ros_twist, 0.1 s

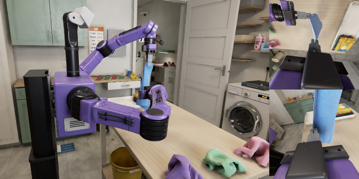R 433 23 1055, -4 96 -28, 100 4 0, 2. L 498 62 1232, 0 0 -100, 6 100 0, 2. Base. Camera -8 -959 1357, 37 90 -24, 93 -37 2

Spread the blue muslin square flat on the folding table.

right_twist: {linear: {x: 0.001, y: -0.030, z: 0.001}, angular: {x: -0.19, y: -0.07, z: 0.02}}
right_gripper: {position: 0.000}
left_twist: {linear: {x: -0.017, y: 0.011, z: -0.013}, angular: {x: 0.00, y: 0.00, z: 0.27}}
left_gripper: {position: 0.000}
cmd_vel: {linear: {x: 0.000, y: 0.000}, angular: {z: 0.00}}
